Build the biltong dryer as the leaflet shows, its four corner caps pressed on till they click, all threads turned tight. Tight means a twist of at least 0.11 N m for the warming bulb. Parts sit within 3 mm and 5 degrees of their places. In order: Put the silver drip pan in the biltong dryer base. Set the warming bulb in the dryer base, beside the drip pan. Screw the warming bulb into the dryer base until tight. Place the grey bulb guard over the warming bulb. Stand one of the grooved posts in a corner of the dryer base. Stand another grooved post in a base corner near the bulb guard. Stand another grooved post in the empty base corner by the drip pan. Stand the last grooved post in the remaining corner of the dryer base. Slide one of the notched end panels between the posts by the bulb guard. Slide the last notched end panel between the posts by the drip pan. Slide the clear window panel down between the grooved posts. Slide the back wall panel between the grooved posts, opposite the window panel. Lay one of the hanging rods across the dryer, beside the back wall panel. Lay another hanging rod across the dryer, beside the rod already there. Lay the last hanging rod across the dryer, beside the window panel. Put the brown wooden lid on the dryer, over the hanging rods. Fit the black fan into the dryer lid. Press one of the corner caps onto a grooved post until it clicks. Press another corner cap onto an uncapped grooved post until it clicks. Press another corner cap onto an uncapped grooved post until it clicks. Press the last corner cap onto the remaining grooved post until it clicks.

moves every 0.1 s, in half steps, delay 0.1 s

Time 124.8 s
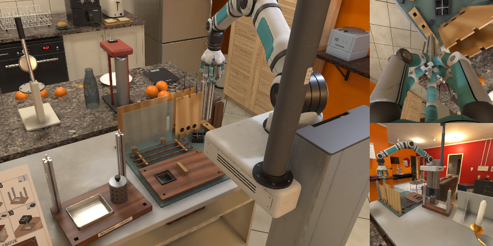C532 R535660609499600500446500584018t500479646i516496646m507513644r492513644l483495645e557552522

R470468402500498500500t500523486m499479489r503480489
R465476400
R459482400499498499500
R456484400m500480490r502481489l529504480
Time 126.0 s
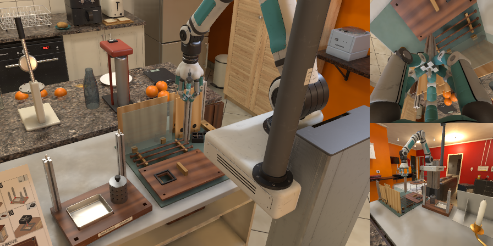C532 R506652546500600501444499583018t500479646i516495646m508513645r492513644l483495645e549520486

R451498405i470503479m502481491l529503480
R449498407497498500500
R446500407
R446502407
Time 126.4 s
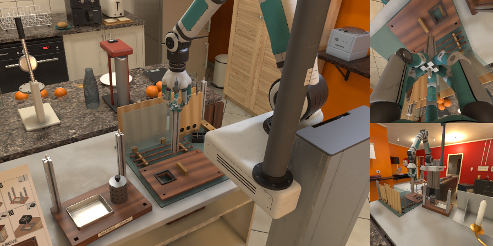C532 R495653526500600500442500582018t500479646i516495646m508513645r492513644l483495645e546517477

R446502407
R446500407499498501500m502481492r499482492l529502481
R446502407
R445502408
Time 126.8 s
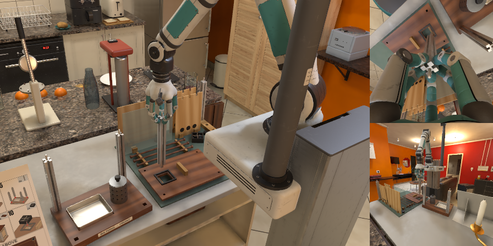C532 R482654505500600500442500581018t500479646i516495646m508513645r492513645l483495646e542516469

R445502408499498501500
R445502408
R444504409
R441504409
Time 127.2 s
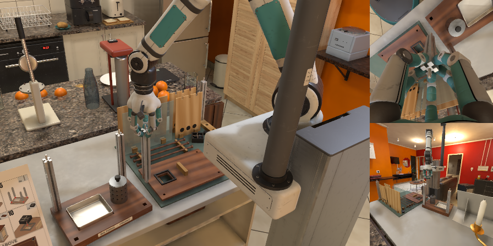C532 R469655485500600500441500581018t500479646i516495646m508513645r491513645l483495646e536517462

R441504409499498501500t500524484i470502479m503482492r498483492l529501481
R439504411
R439504414
R438506415499498501500
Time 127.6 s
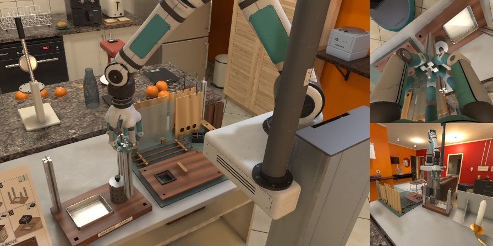C532 R456657466500600500440500580018t500479646i516495646m508513645r491512645l483495646e528521455

R437508414
R434508416
R431510419
R428512425499498501500t500525484i470501479m503483493l529500481
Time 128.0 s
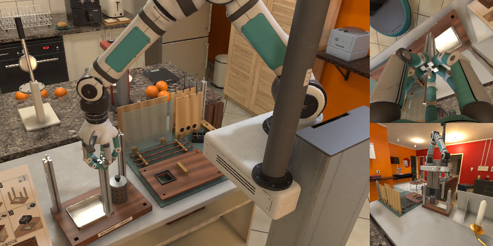C532 R441659448500600500440500580018t500479646i516495646m508512645r491512645l483495646e519527448

R424516438
R424520452
R435518469
R455514483500498503500i470502479r498484493l529499481
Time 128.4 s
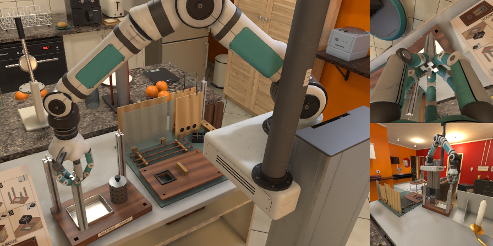C532 R424663435500600499439501579018t500479646i516495646m508512645r491512645l483494646e508538442

R477506494
hold
hold
hold
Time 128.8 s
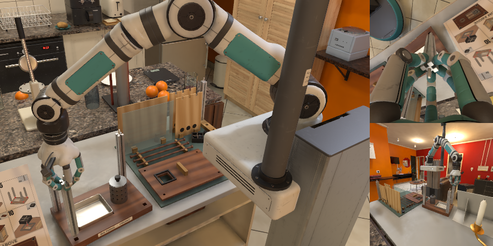C532 R419665434499600500438500579018t500479646i516495646m508512645r491512645l483494646e503543440

hold
hold
R504496501
hold
hold
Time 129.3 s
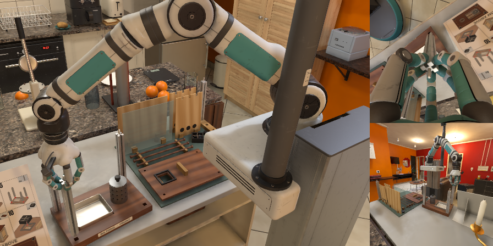C532 R419665434499600499438500579018t500479646i516495646m508512645r491512645l483494646e504543441

hold
R504500499
R506504497
R507506496
R507506496
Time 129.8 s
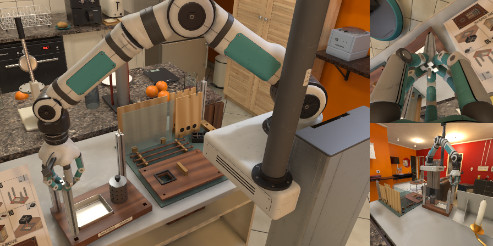C532 R419666434499600499438500579018t500479646i516495646m508512645r491512645l483494646e503543441

R507508496
R506508497
R504508499
R503508500
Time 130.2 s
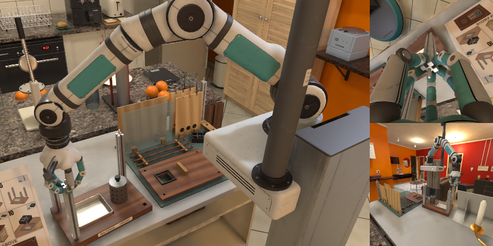C532 R420668433499600500438500579018t500479646i516495646m508512645r491512645l483494646e503544440

R503508500
R503508503499500499500
R503506503
R501506504497500500500
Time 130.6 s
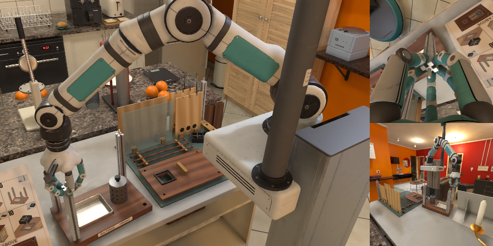C532 R420671433500600499438501579018t500479646i516495646m508512645r491512645l483494646e502546440

R501506504
R503506506497500500500
R503504503
hold
